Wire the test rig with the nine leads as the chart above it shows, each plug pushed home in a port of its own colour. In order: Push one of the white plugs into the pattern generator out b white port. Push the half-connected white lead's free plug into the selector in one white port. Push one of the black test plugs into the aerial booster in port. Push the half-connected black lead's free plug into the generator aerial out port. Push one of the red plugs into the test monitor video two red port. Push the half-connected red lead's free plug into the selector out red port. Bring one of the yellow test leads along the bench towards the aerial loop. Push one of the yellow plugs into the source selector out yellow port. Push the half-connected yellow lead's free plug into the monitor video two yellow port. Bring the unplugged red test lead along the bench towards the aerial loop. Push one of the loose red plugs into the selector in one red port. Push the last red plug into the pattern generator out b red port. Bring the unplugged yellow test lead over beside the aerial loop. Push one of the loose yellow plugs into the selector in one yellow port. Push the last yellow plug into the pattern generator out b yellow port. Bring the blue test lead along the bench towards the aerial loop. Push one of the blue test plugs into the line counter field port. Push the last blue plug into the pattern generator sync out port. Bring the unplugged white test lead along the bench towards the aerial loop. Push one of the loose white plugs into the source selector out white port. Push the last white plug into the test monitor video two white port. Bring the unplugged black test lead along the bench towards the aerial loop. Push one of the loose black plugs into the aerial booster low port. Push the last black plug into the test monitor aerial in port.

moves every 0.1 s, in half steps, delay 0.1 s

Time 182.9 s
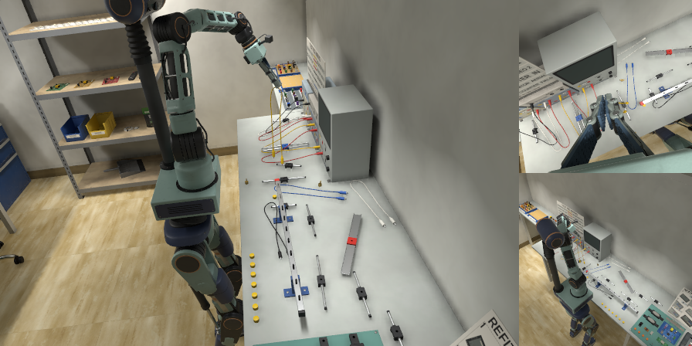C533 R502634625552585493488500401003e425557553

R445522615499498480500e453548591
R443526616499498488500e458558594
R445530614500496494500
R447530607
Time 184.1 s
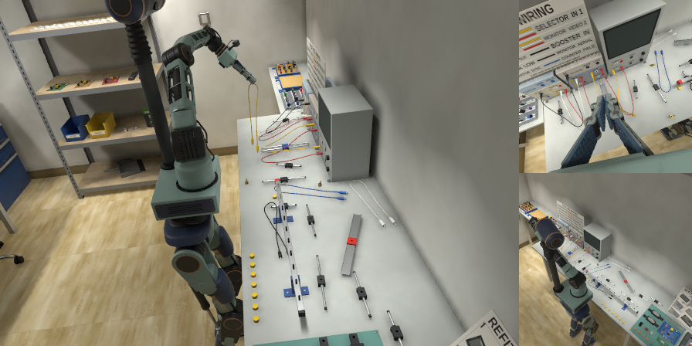C533 R476647680564576494492500400003e414591597

hold
R500500500
hold
B500501500
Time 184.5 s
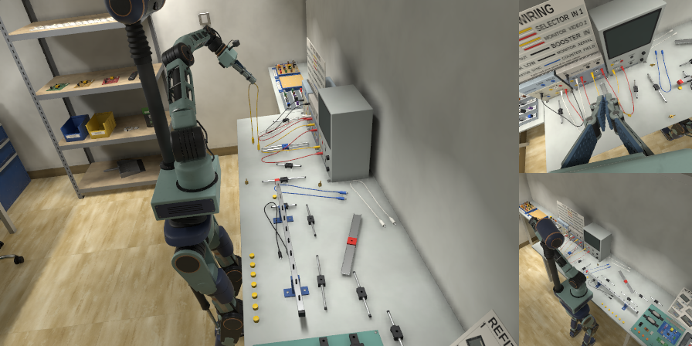C533 R476647679564577495492500400003e414591597

R500500500 B500504500
B500507500
B500511500
B500515500
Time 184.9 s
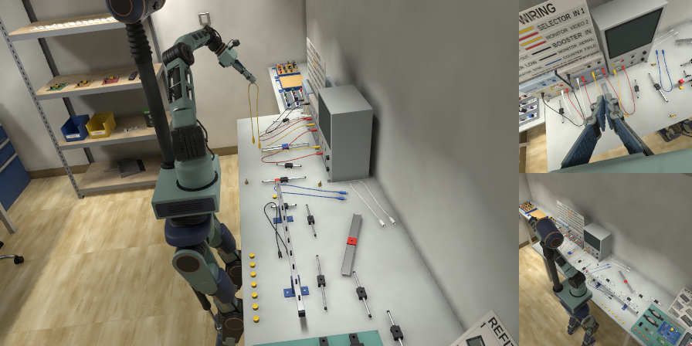C533 R475647681564577495492500400003e414591598

B500518500
B500521500
B500524501
B500527501
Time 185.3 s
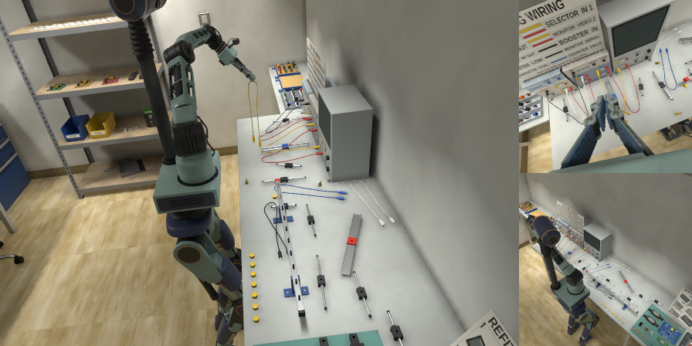C533 R475647690564577495492500400003e413591606

B500529500
B500531500
B500533500
B500536500
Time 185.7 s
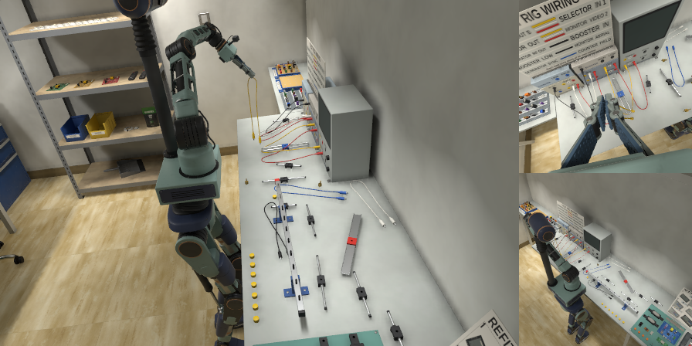C533 R474647703564577495492500400003e412591618

B500537500
B500538501
B500539501
B500538500
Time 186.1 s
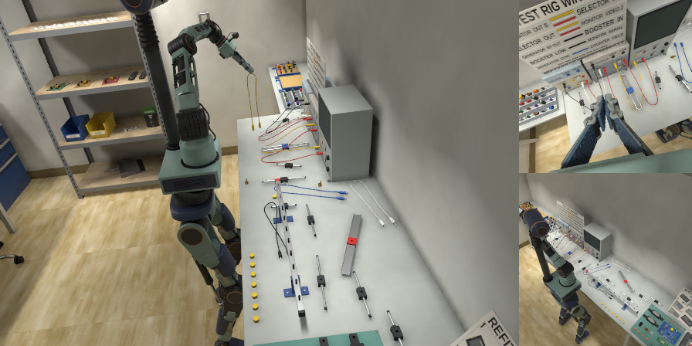C533 R473647719564577495492500400003e411591634

B500538500
B500538500
B500537501
B500537501
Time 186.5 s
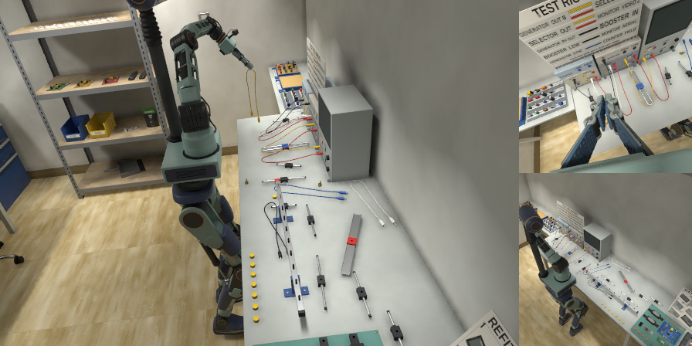C533 R471647736564577495492500400003e410591651

B500536500
B500533500
B500531500
B500529500
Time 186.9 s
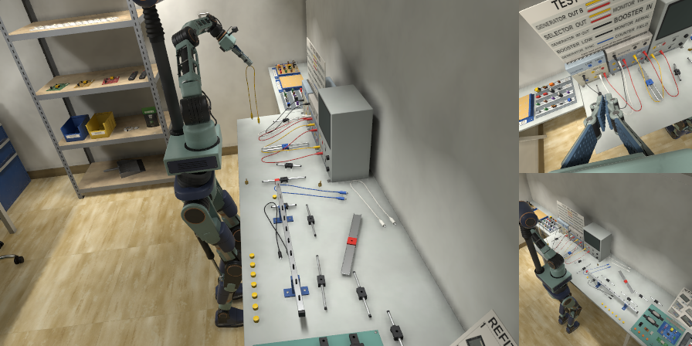C533 R470647751564576495492500400003e409591667

B500526500
B500524501
B500521501
B500518500
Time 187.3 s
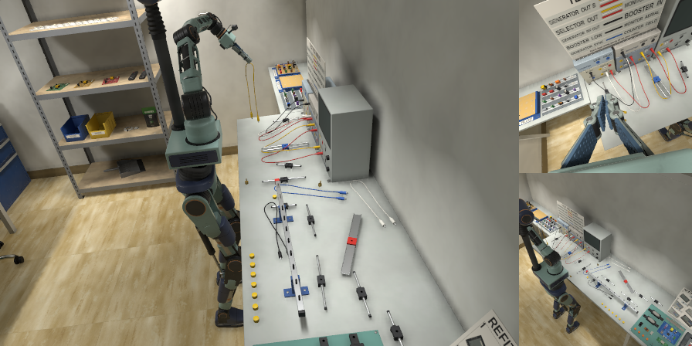C533 R469647763564577495493500400003e408591679

B500514500
B500511500
B500508500
hold
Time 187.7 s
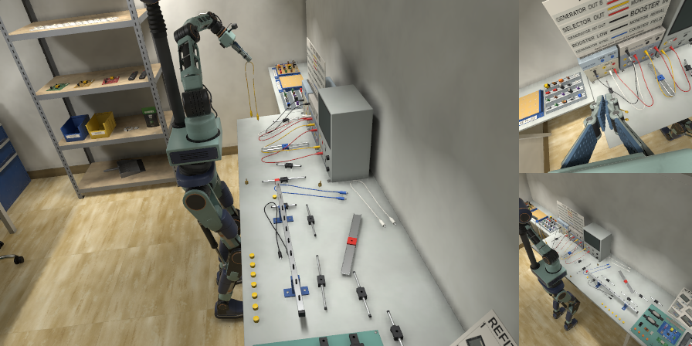C533 R469647769564576495493500400003e408591685

hold
hold
hold
hold
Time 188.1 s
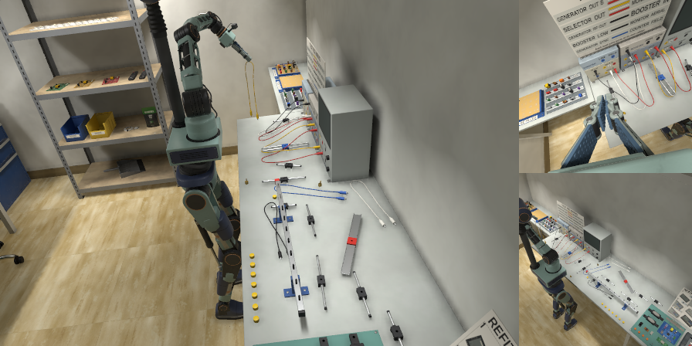C533 R469647769564577495493500400003e408591686

hold
hold
hold
hold
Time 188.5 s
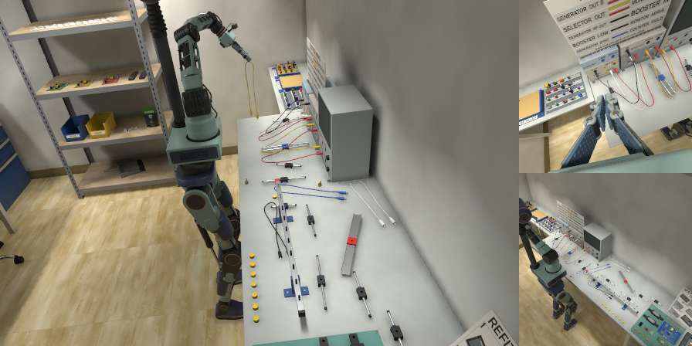C533 R469647769564576495493500400003e408591686

Re514494498
Re528490495
Re532488496
Re532490496
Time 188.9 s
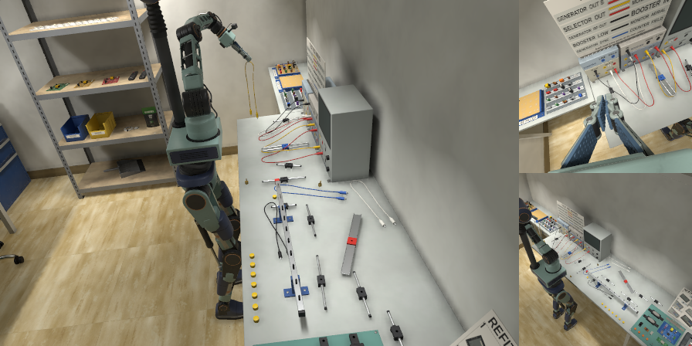C533 R469647769564576495493500400003e410590686

Re532492496
R502500499e534494497
Re534496497
Re532500498
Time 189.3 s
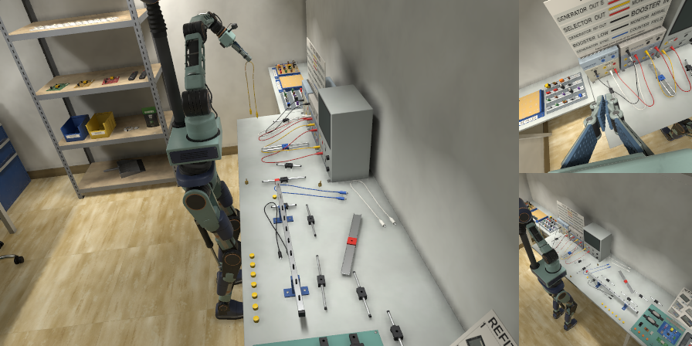C533 R469647769564576495493500400003e417588685

Re533502500
Re535502499
Re533504502
R500500500e533506502
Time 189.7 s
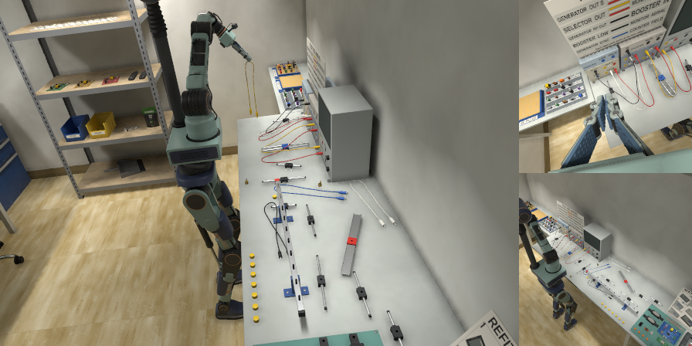C533 R469647769564576495493500400003e425588685

Re533508502
Re533512502
Re532514502
R502500499e532516504
